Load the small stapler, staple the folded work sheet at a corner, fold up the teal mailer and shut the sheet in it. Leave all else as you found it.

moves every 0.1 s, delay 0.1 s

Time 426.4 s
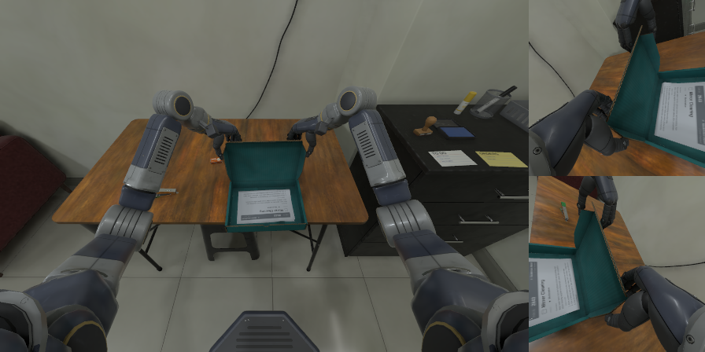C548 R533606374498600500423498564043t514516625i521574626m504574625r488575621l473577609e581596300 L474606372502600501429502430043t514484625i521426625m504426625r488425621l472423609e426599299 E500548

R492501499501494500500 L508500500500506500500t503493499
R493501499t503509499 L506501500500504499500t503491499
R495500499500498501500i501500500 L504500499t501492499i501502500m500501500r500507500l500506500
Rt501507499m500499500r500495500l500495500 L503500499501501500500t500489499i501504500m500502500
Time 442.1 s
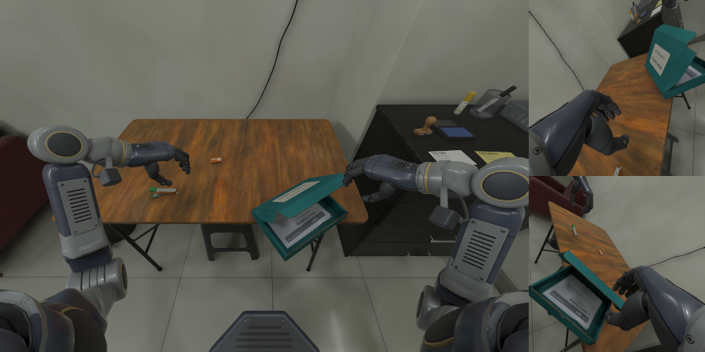C548 R565595318482595524437470571040t515519625i521575625m504575625r488575621l473577609e595621254 L442599338513598512430518431040t515481624i521426626m504426625r488425622l472423609e414616274 E500548

R524527472500512503500e462525461
R512538487499508501500
R500544502498503499500
R493547510497501498500
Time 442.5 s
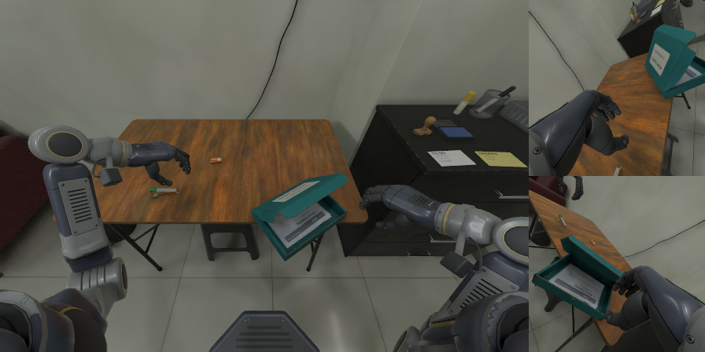C548 R571608312482595527447468579040t515519625i521575625m504575625r488575621l473577609e581630242 L442599339513598512430518431040t515481624i521426626m504426625r488425622l472423609e414616274 E500548

R492547512497500498500
R492546512497500498500
R491545512497500497500
R489536514497500497500
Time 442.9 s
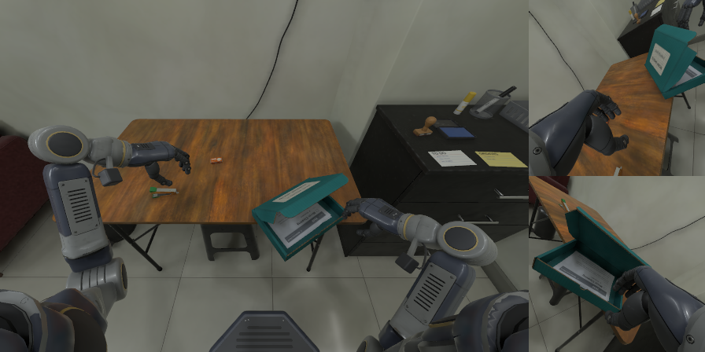C548 R568629317485596522446473580040t515519625i521575625m504575625r488575621l473577609e561634238 L442599338513598512430518431040t515481624i521426626m504426625r488425622l472423609e414616274 E500548

R487526518496500497500
R487518520496500497500
R487513519497500497500
R492507512
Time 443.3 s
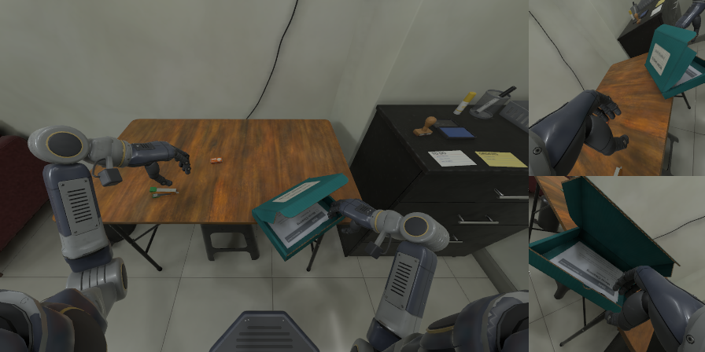C548 R562640325489598516445481581040t515519625i521575625m504575625r488575621l473577609e557634238 L442599338513598512430518431040t515481624i521426626m504426625r488425622l472423609e414616274 E500548

hold
R500499499500500500500
R500499499
hold
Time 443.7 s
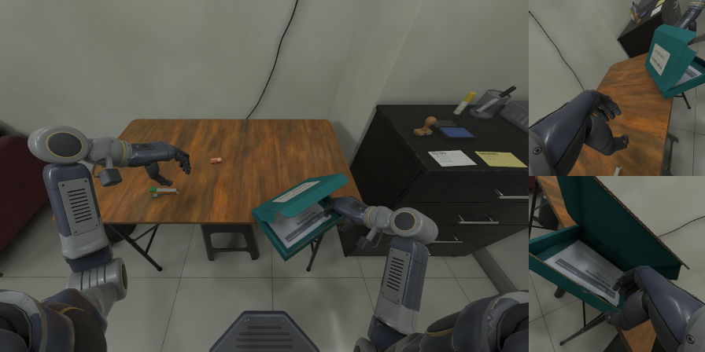C548 R561641327490598515445483582040t515519625i521575625m504575625r488575621l473577609e560634238 L442599338513598512430518431040t515481624i521426626m504426625r488425622l472423609e414616274 E500548

hold
hold
hold
R501500500 L501500499
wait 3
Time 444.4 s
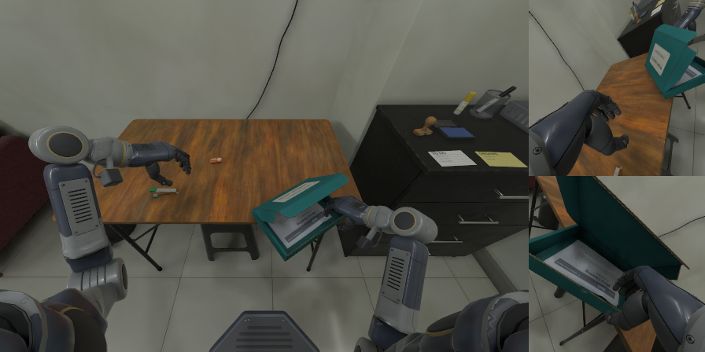C548 R561642327490598515445482582040t515519625i521575625m504575625r488575621l473577609e560634238 L442599338513598512430518431040t515481624i521426626m504426625r488425622l472423609e414616274 E500548

R500505499
R499511499
R499514500
R500514500
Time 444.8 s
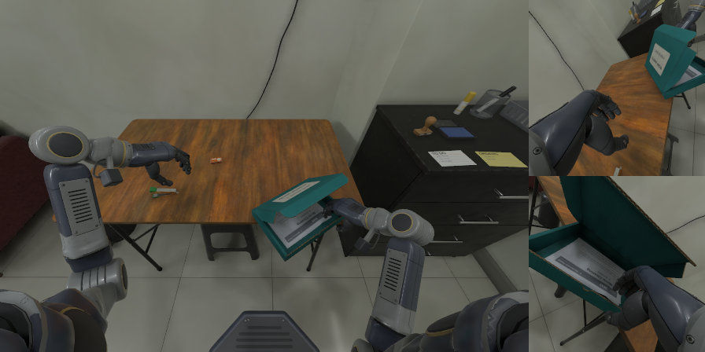C548 R561646328490598515445482582040t515519625i521575625m504575625r488575621l473577609e557634237 L442599338513598512430518431040t515481624i521426626m504426625r488425622l472423609e414616274 E500548

R500513500500501500500
R499512500
R500507500
hold
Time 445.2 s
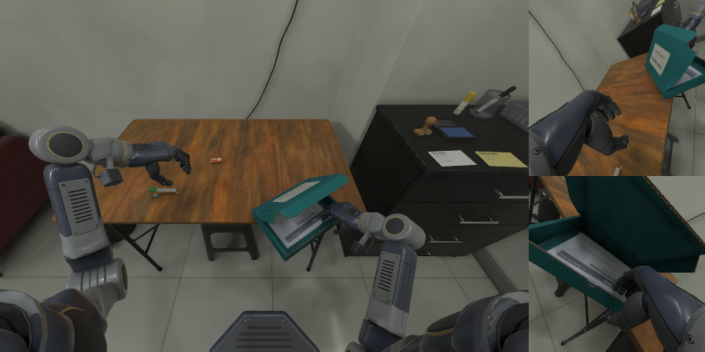C548 R560651328490598515446483582040t515519625i521575625m504575625r488575621l473577609e554634236 L442599338513598512430518431040t515481624i521426626m504426625r488425622l472423609e414616274 E500548

R500500499
hold
Rt500505500i500496500m500495500r500496500l499496500
Rt500506500i500495500r500495500l499495500
Ri500495500m500495500r500495500l500495500
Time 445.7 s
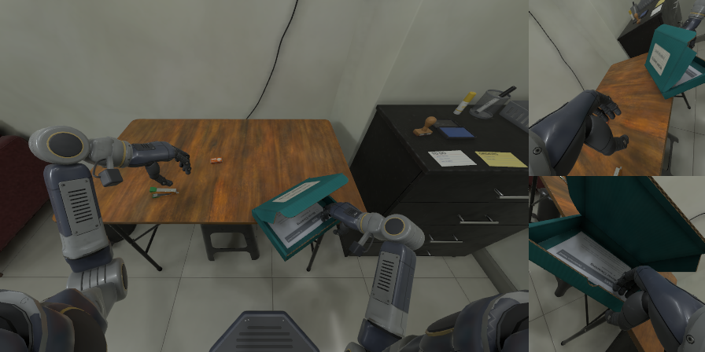C548 R560651328490598515446483582034t515523625i521572625m504571625r488572621l472574609e554634236 L442599338513598512430518431040t515481624i521426626m504426625r488425622l472423609e414616274 E500548

Rt500505500i500495500m500495500r500495500l500495500
Rt500505500i500495500m500495500r500495500l500495500
Ri500495500m500495500r500495500l500495500
Rt500505500i500495500m500495500r500495500l500495500
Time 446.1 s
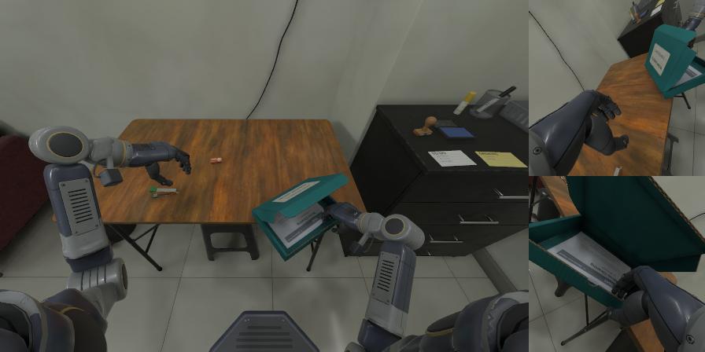C548 R560651328490598515446483582022t515528625i521565625m504565625r488565621l472568609e554634236 L442599338513598512430518431040t515481624i521426626m504426625r488425622l472423609e414616274 E500548

Rt500505500i500495500m500495500r500495500l500495500
Rt500505500i500495500m500495500r500495500l500495500
Rt500505500i500495500m500494500r500495500l500495500
Rt500505500i500494500m500494500r500495500l500495500
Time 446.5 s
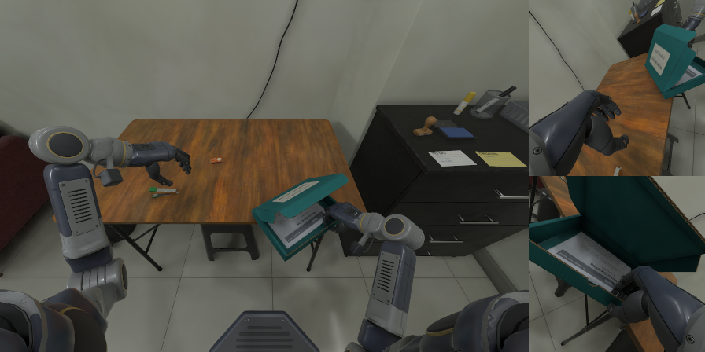C548 R560651328490598515446483582012t515533625i521560626m504560626r488560622l472563609e554634236 L442599338513598512430518431040t515481624i521426626m504426625r488425622l472423609e414616274 E500548

Rt500505500i500494500m500494500r500495500l500495500
Rt500506500i500494500m500494500r500495500l500495500
Rt500506500i500494500r500495500l500495500
Rt500504498i500498499m500499499r500493500l500493500
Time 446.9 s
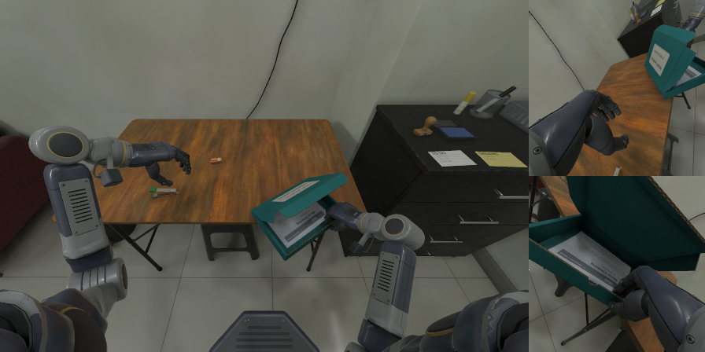C548 R560651328490598515446482582001t515538625i521554626m504553626r488554622l472557609e554634236 L442599338513598512430518431040t515481624i521426626m504426625r488425622l472423609e414616274 E500548

Rt501510496i499496498m500498498r500498499
Rt502516493i499495496m501497497r500497499l501499500
Rt501516494i499493497l501499500
Ri500491497m500496499r500499500
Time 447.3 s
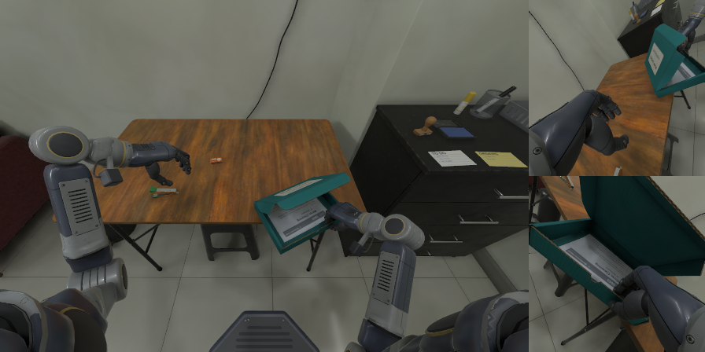C548 R560651328491598515445483582000t516540624i521554625m504553625r487551622l473552610e554634236 L442599338513598512430518431040t515481624i521426626m504426625r488425622l472423609e414616274 E500548

Rr501498499l500499499
Rl500498499
hold
Rm501497498l500500501
hold
Rr500499499l501499500
hold
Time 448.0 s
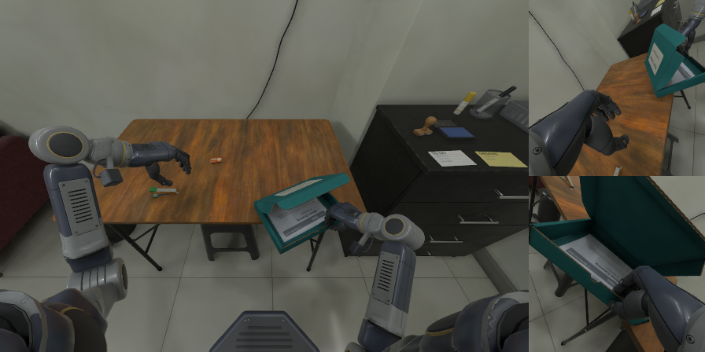C548 R560651328490598515445483582000t516540624i522553626m504552625r488551621l473551610e554634236 L442599338513598512430518431040t515481624i521426626m504426625r488425622l472423609e414616274 E500548

hold
R494499504500504500500
R487499509500508500500
R484499511501510500500
R484499510501511500500
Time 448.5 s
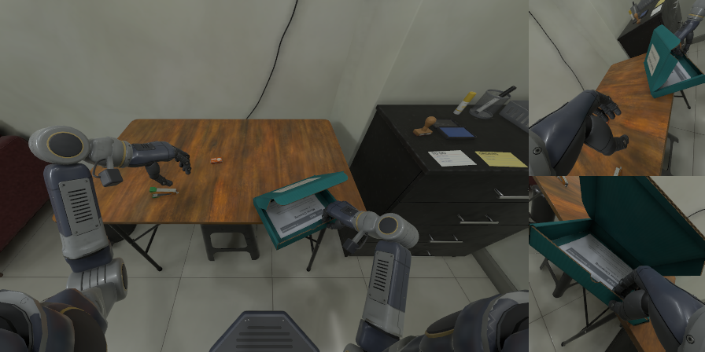C548 R557651330491599515450483585000t516540624i522553626m504552625r488551621l473551610e553634236 L442599338513598512430518431040t515481624i521426626m504426625r488425622l472423609e414616274 E500548

R483499509500511500500
R482499508500510500500
R481499506501509500500
R480499504501509500500
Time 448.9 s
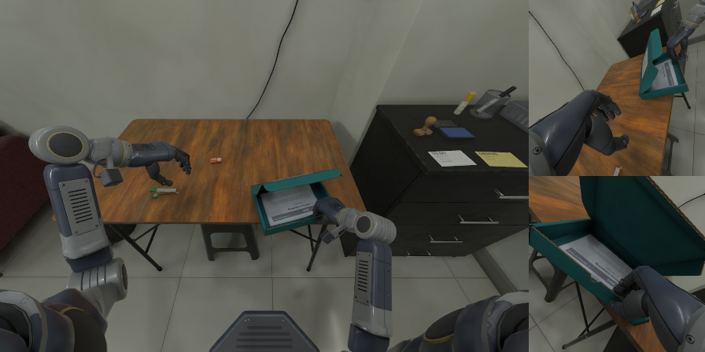C548 R550651335494599516465483592000t516540624i522553626m504552625r488551621l473551610e550634234 L442599338513598512430518431040t515481624i521426626m504426625r488425622l472423609e414616274 E500548

R479499501500508500500
R478499500500507500500
R478500500500508500500e494499496
R479500500500508500500
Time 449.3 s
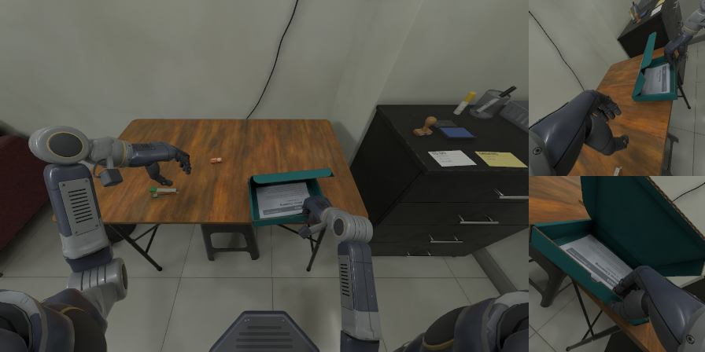C548 R540651336496598517476483596000t516540624i522553626m504552625r488551621l473551610e548633231 L443599338513598512430518431040t515481624i521426626m504426625r488425622l472423609e414616274 E500548

R479499500501507500500
R479499499501507500500
R479499499500508500500
R478500500500507500500e530504516
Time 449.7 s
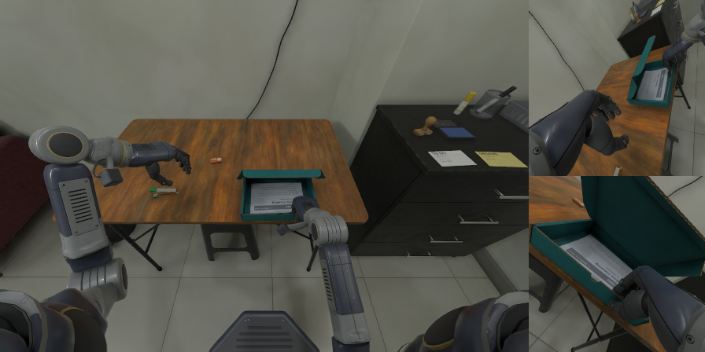C548 R530650336498598518489482598000t516540624i522553626m504552625r488551621l473551610e549633231 L443599338513598512430518431040t515481624i521426626m504426625r488425622l472423609e414616274 E500548

R479501500500507500500e549503530
R481500499500507501500e552499540
R489499500500505501500e531497529
Re510498511
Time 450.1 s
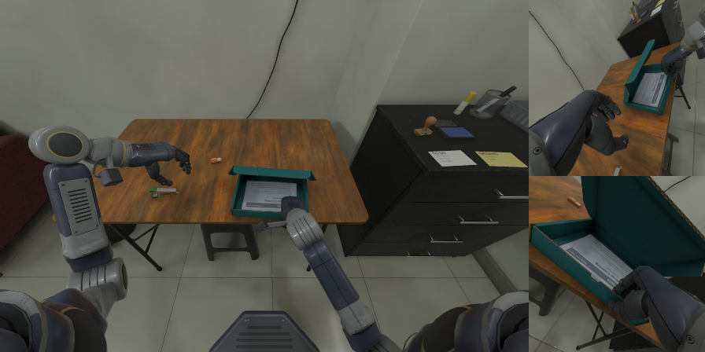C548 R521651336500598518499482598000t516540624i522553626m504552625r488551621l473551610e567633244 L442599338513598512430518431040t515481624i521426626m504426625r488425622l472423609e414616274 E500548

hold
R500499498
hold
Rt499514495i498490496r500499500
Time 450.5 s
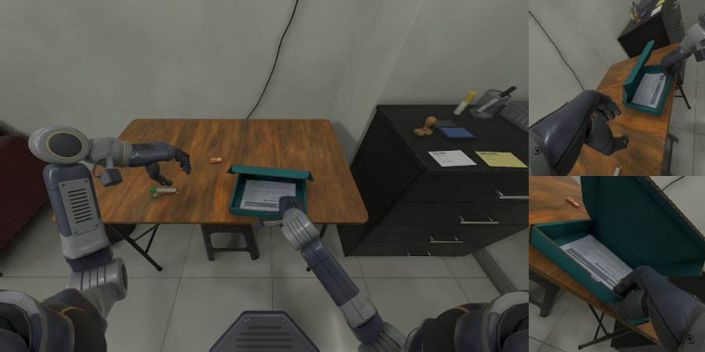C548 R520650337500598517500483598000t516540624i522553626m504552625r488551621l473551610e567633245 L443599338513598512430518431040t515481624i521426626m504426625r488425622l472423609e414616274 E500548

R501500499500499500500
R501500497500496500500
R501500496500493500500
R501500496500492500500e479502480
